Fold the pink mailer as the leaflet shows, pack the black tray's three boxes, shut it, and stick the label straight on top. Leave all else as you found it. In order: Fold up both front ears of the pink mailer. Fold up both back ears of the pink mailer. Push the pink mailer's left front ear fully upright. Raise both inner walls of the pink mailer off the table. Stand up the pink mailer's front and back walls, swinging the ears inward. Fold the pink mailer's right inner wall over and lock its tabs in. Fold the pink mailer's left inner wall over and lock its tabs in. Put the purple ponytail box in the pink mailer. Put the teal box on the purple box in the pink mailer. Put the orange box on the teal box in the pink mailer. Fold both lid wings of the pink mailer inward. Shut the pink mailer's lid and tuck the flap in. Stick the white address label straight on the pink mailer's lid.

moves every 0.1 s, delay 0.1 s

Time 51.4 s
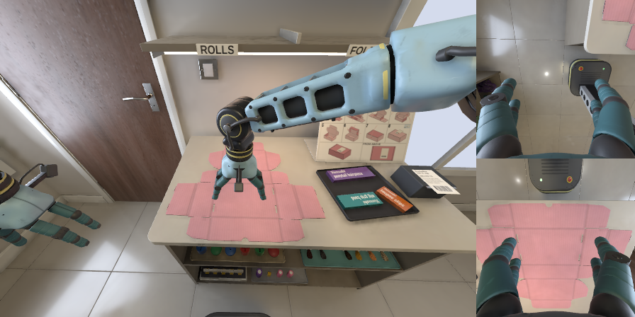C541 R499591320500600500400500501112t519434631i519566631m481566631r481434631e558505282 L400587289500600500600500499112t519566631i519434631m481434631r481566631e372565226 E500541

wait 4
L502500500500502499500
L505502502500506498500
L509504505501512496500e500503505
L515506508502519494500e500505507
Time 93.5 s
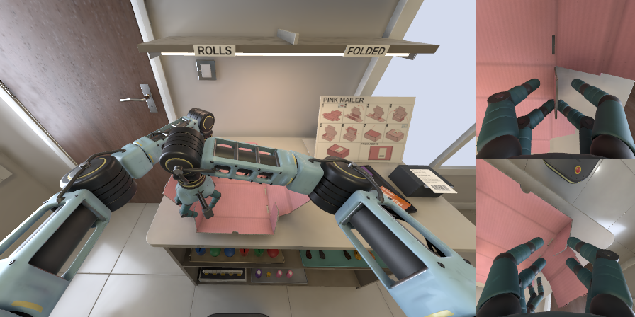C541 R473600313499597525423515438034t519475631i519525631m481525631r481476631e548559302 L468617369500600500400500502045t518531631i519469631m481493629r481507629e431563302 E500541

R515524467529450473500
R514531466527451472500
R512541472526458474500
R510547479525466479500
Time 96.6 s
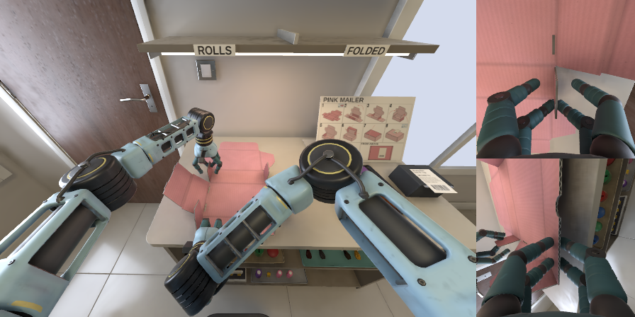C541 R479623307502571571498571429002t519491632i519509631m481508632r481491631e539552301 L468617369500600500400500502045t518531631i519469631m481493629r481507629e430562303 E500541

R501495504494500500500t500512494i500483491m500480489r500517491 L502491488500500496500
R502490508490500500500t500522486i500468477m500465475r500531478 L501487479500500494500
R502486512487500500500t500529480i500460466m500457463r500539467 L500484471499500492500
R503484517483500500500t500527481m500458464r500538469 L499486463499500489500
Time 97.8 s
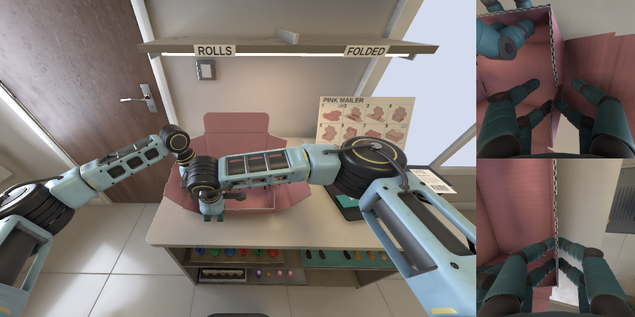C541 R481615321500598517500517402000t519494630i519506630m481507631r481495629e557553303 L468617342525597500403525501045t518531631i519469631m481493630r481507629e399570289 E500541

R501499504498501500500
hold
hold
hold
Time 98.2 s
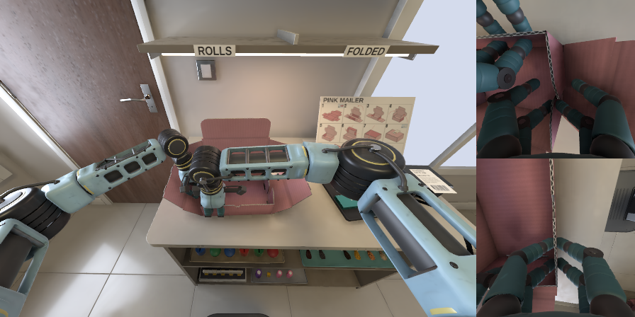C541 R481615322500599513500513401000t518494630i519506630m481507631r481495629e556553303 L468618341526597500403526501045t518531631i519469631m481492630r481507629e399570288 E500541

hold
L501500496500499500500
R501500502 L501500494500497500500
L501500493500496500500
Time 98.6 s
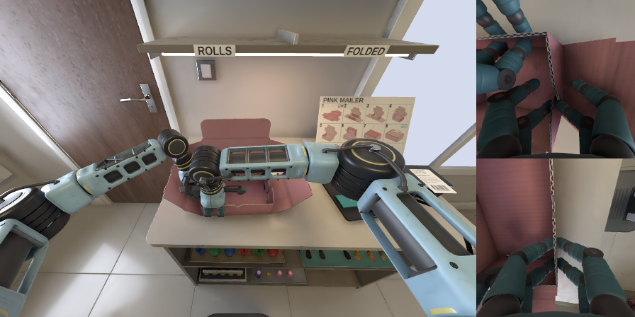C541 R481615322500599513500513401000t518494630i519506630m481507631r481495629e556553303 L468618341526597501403526500045t518531631i519469631m481492630r481507629e398571288 E500541

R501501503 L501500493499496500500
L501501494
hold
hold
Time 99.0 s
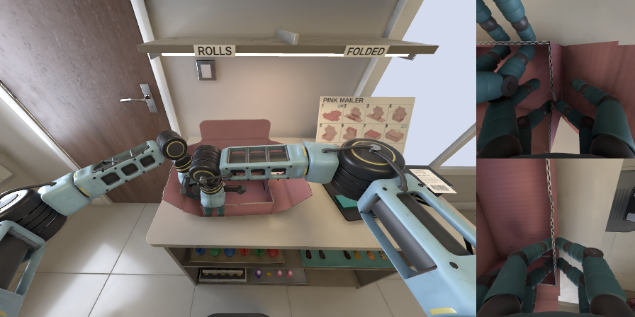C541 R481615322500599513500513401000t518494630i519506630m481507631r481495629e556553303 L468618340526597501404526496045t518531631i519469631m481492630r481506629e397571287 E500541

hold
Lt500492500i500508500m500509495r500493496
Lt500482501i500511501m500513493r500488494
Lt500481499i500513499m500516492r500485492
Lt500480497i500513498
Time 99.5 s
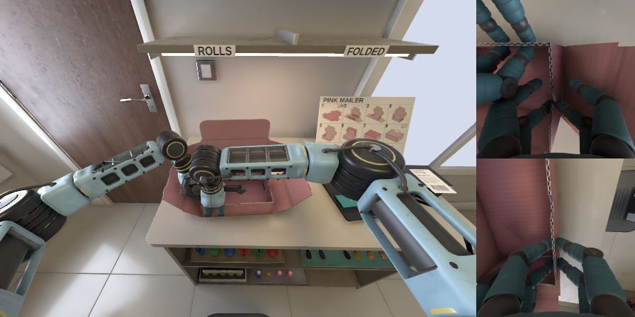C541 R481615322500599513500513401000t518493630i519506630m481507631r481495629e556553303 L468618340526597501404526496027t518519632i519477632m481492630r481507629e397571287 E500541

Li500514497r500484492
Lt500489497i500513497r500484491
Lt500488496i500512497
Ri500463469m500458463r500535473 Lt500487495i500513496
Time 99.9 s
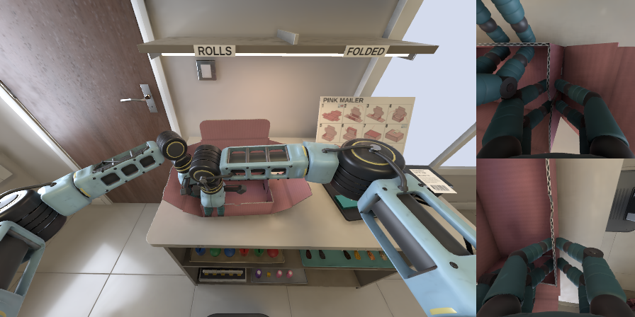C541 R481615322500599513500513401000t518493630i519506630m481507631r481495629e556553303 L468618340526597501404526496000t518505630i519489630m481492630r481506629e397571287 E500541

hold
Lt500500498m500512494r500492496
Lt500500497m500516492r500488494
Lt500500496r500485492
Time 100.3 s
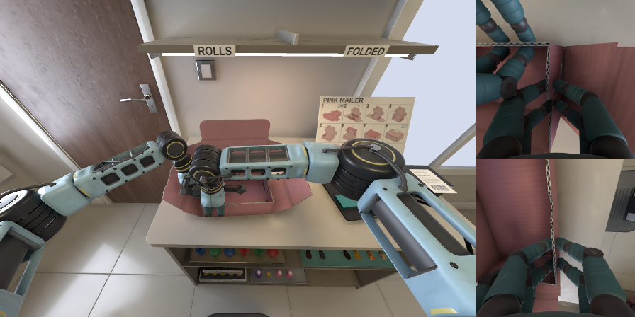C541 R481615323500599513500513401000t518494630i519506630m481507631r481495630e556553303 L468618340526597501404526496000t518504630i519489630m481492630r481507629e397571287 E500541

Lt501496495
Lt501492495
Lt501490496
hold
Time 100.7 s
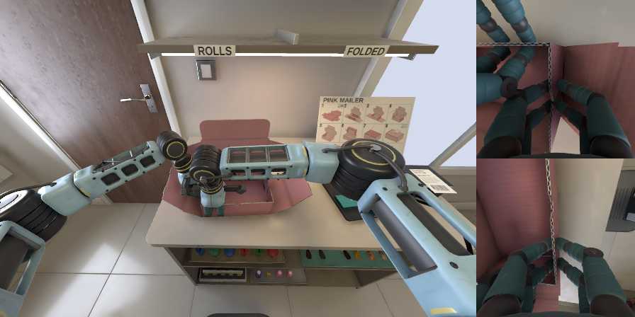C541 R481615322500599513500513401000t518494630i519506630m481507631r481495630e556553303 L468618340526597501404526496000t519507628i519492630m481492630r481506629e397571287 E500541

R501501501t500514493i500478487m500474485r500520489
R501500500t500499500i500499500m500499500r500499500 Lm500511494r500491496
R501500498t500498500i500502500m500502500r500498500 Lm500515492r500487493
R501499497t500496500i500504500m500504500r500496500 Lm500516491r500485492
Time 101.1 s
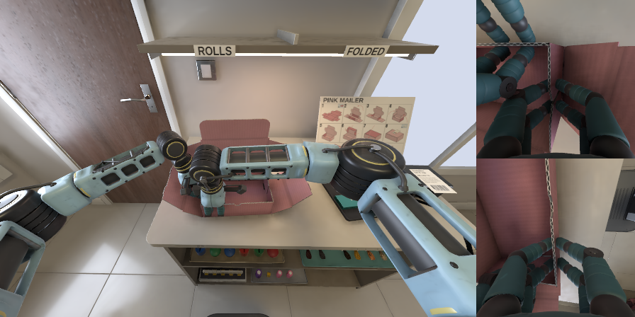C541 R481615322500599514500514401000t518492631i519507631m481509632r481494630e557553303 L468618339526597501404526496000t519506628i519491630m481492630r481507629e397571287 E500541

R509488491505501500500t500490500i500510500m500511499r500489500
R523469482512501500500t500479500i500522500m500521498r500480501 Lr500484491
R543459475515508500500t500484500i500518500m500517499 Li500511495
R562463472512520499500t500491500m500510499
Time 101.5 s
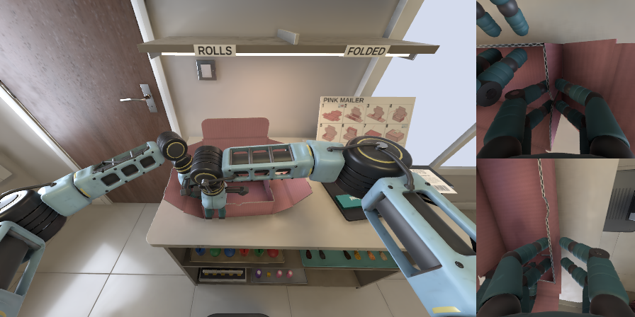C541 R485610319500598521498521402028t518477631i519521631m481523631r481480631e563548302 L468618339526597500404526496000t520505628i519491630m481492630r481506629e398571287 E500541

R576475474505533500500i500504500m500502500 L502499499501499502500
R583487478499541501500e566490480 L502500499503499505500
R587495482494544504500r500499500e575499471 L503500499504499508500
R589500487490545509500 L503500498504499509500
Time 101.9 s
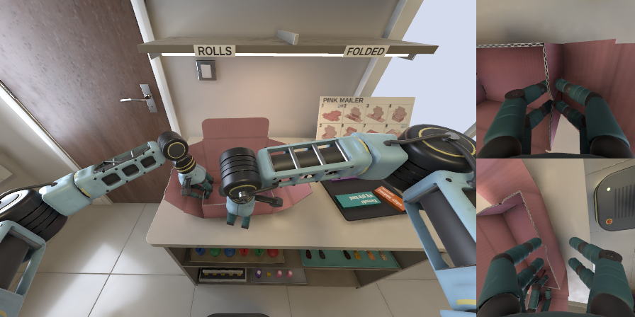C541 R508601312507596526465527410040t518472631i519528631m481528631r481473631e584543297 L468618339523597502403523496000t520505628i519491630m481492630r481506629e398570288 E500541

R590505491485544516500 L503500498504499509500
R591509496482543523500 L503501497505498510500
R589512501480541529500 L503501497504499508500
R587515506479539534500 L502501498503499505500
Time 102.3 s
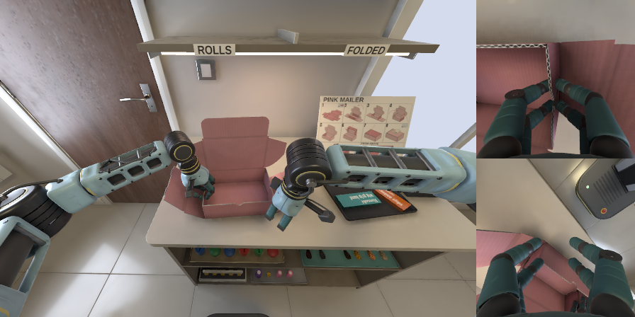C541 R537603309496600509424503435040t518472631i519528631m481528631r481472631e613551273 L468618339513599507401513495000t520505628i519491630m481493630r481506629e400569290 E500541

R582518512479536537500
R577520520480534540500
R567524534482530540500
R553529551485524539500
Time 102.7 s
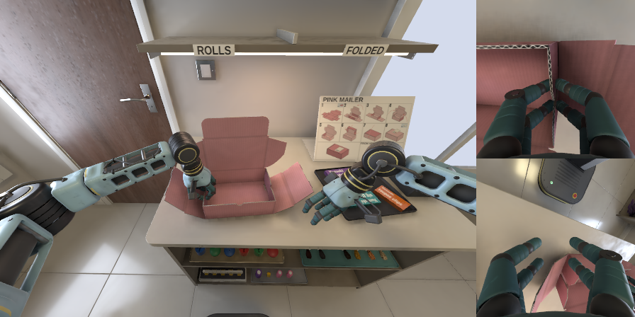C541 R562609314455589494415455474040t518472631i519528631m481528631r481472631e624556250 L468618339510599508401510495000t520505628i519491630m481493629r481507629e400569291 E500541

R535533565489517535500e485516545
R516535576493510530500
R491528566497505522500
R463517541500502513500
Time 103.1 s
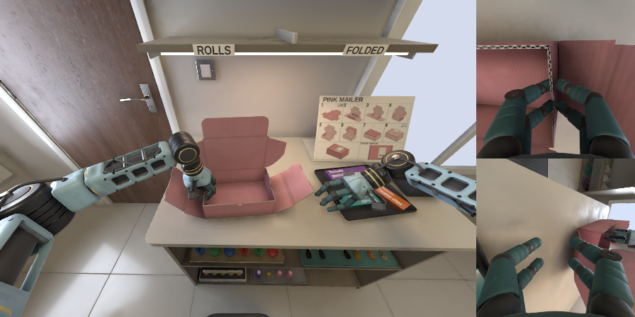C541 R573618334423563494437423497040t518472631i519528631m481528631r481472631e617562267 L468618339510599508401510495000t520505628i519491630m481493629r481507629e400569290 E500541

R445502516
R441487501 L499500498
R444477496
R448473495
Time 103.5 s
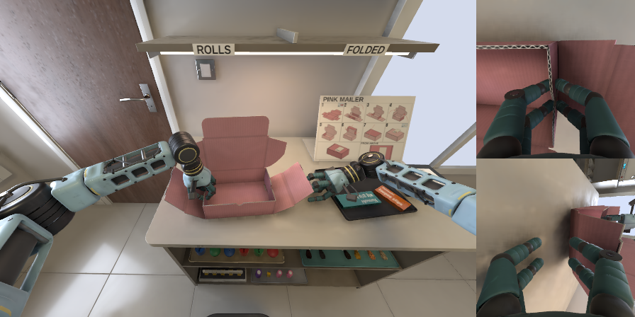C541 R558619341418557496443418497040t518472631i519528631m481528631r481472631e614564271 L469618339510599508401510495000t520505628i519491630m481493629r481507629e400569290 E500541

R451476495
R455483495
R459488496500499501500
R463489496500499502500
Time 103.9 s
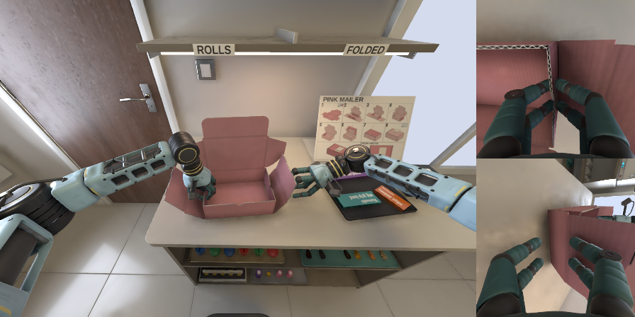C541 R543612340418557495443418497039t518472631i519528631m481528631r481472631e613562273 L468618339510599508401510495000t520505628i519491630m481493629r481507629e400569290 E500541

R468489497500500503500
R473489497500500504500
R478491497500500504500i500502501
R481494497500500503500
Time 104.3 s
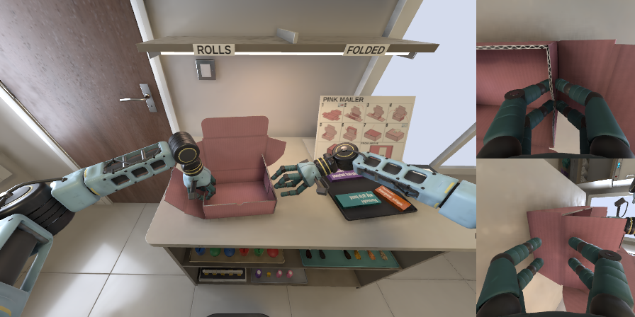C541 R533609340416555495445416497037t518472631i519526630m481528631r481472631e612562275 L468618339510599508401510495000t520505628i519491630m481493629r481507629e400569290 E500541

R482498497502500492500i500504501
R482502496507501472500i500504501
R482506495511502454500i500504501e483454521
R483510495515504444500e470444530
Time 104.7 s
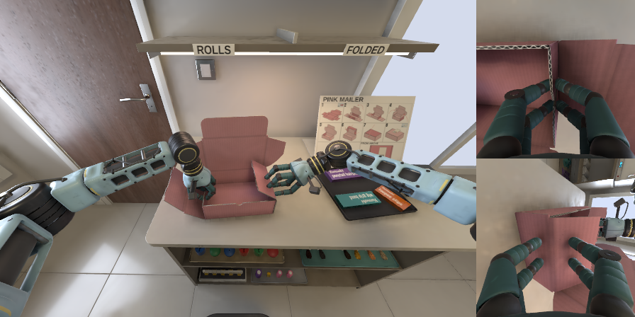C541 R527609339425566496434425494040t518472631i519528631m481528631r481472631e609556279 L468618339510599508401510495000t520505628i519491630m481493629r481507629e400569290 E500541

R486514497517506443500e459445534
R490519499517507449500e450454535
R494522501514506460500e453470530
R497523502509504475500e464487522
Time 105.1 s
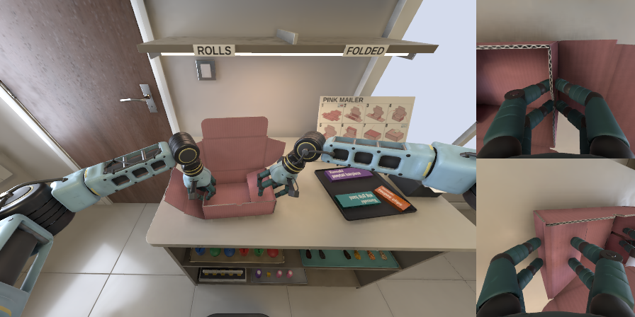C541 R524615338475596512403476491043t518471631i519530631m481528631r481472631e596541289 L469619339510599508401510495000t520505628i519491630m481493629r481507629e401569290 E500541

R499521501505503487500i500499500
R501517500i500498500
R501511500i500497500
Rt500501501
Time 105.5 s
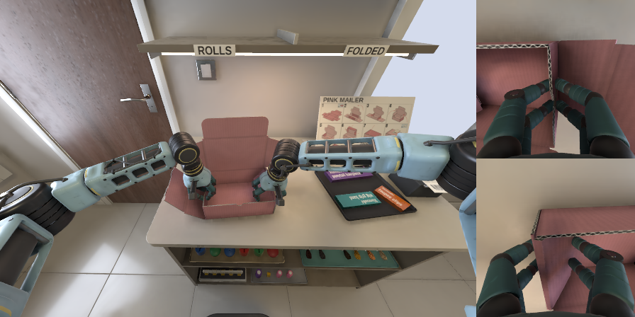C541 R524621339491598518401492493043t518471631i519531631m481528631r481472631e591541292 L469618339510599508401511495000t520505627i519491630m481493629r481507629e401569290 E500541

Rt500501500i500497500
Ri500497500
Ri500496500
hold
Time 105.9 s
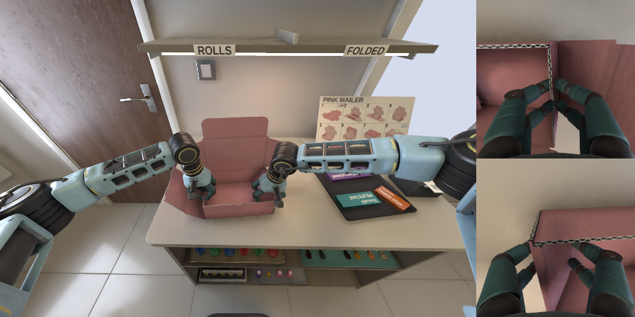C541 R524622339491598519401492493041t518472631i519530632m481528631r481472631e591541293 L469618339510599508401511495000t520505627i519491630m481493629r481507629e401569290 E500541

hold
hold
R503505499501498499500m500495500r500505500
R506510499501496500500i500499499
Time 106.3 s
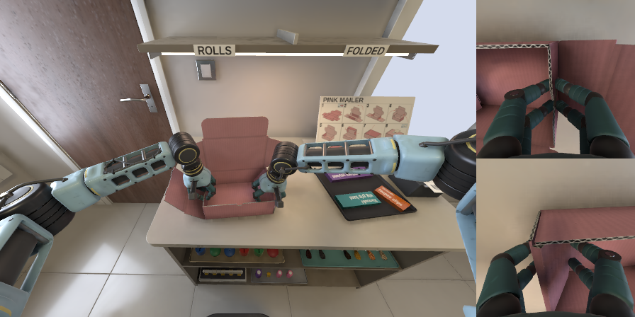C541 R524622339491598519401492493040t518472631i519529632m481528631r481472631e591541293 L469618339510599508401511495000t520505627i519491630m481493629r481507629e401569290 E500541

R508511499m500495500r500505500
R508509499500498502500t500501500i500497500m500499500r500502500
R507506499500498503500t500513497i500480494m500482494r500518494
R506503500500499505500t500524492i500464485m500466484r500533484
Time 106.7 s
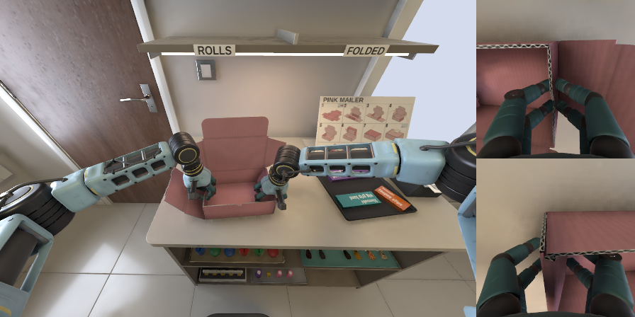C541 R526625339490598519401491489038t518473631i519527631m481524631r481477631e593543292 L469618339510599508401511495000t520505627i519491630m481493629r481507629e401569290 E500541

R506501500500499505500t500529487i500457475m500459475r500540475
R505499500500499506500t500518490i500470481m500471480r500532478
R504498499499498506500t500513493i500475484m500474483r500530480
R504498499499498506500r500529481
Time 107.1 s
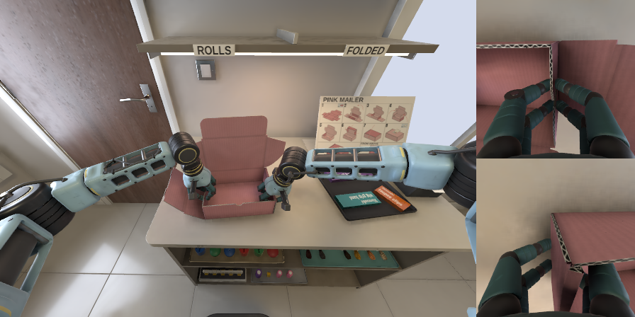C541 R528626339484597519402486488003t518489626i519509626m481508626r481489627e597545289 L469618338510599508401511495000t520504627i519491630m481493629r481507629e401569290 E500541

R503498499499498505500t500512494m500474482
R502498499500499504500i500475483
R501498499500499503500
hold
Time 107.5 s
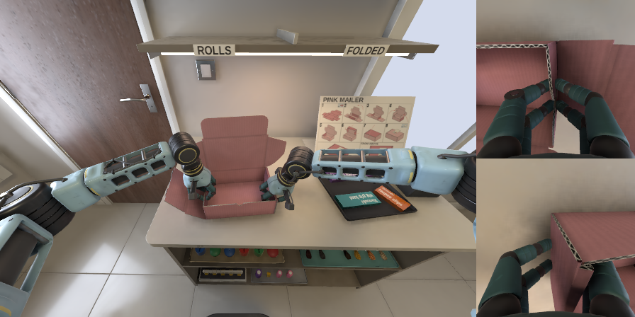C541 R528625339479596518403481487003t518489626i519509626m481509626r481489627e599546288 L469618338510599508401511495000t520504627i519491630m481493629r481507629e401569290 E500541

hold
hold
R500501499500500499500m500473481 L499499499t500495498i500509497m500505498r500496499
R500503499500500497500i500474482 L500498499t500498499i500503499m500502499r500499499
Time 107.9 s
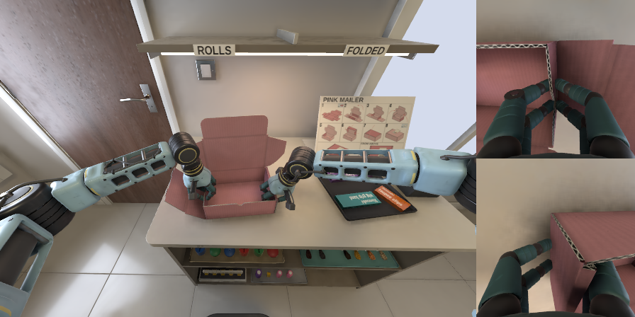C541 R528625339478596518403480487003t518489626i519509626m481509626r481489627e599546288 L469618338510599508401511495000t520504627i519491630m481493630r481507629e400569290 E500541

R500505499500499495500 L500497499t500501500i500499500m500499500r500501500
R500505499500499494500 L500492500t500503500i500497500m500497500r500502500
L504472503501500497500t500505500i500495500m500495500r500504500
L511452507501500493500t499520503i500483500m500482501r500519501e505483507
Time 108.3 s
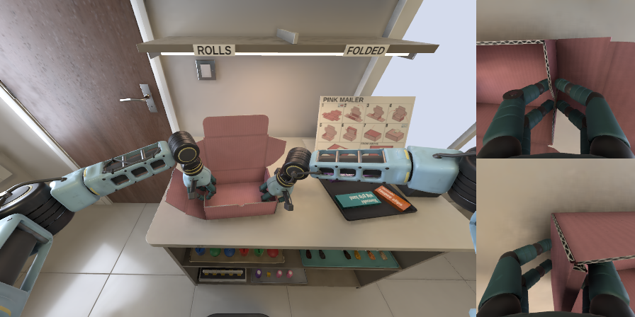C541 R529627339483597518402486487003t518489626i519509626m481508626r481489627e597545289 L469616339511599509401511495004t520508628i519487631m481489630r481510630e401568290 E500541

Rt500512495i500475483 L528452518500500482500i500485500r500517501e508487508
L545464528500500472500t499514502i500489500e516500510
R500502499500500500500 L561482532500500469500t499506500m500494500r500506500e526511513
Rt500512494 L571494529501500473500t499503500
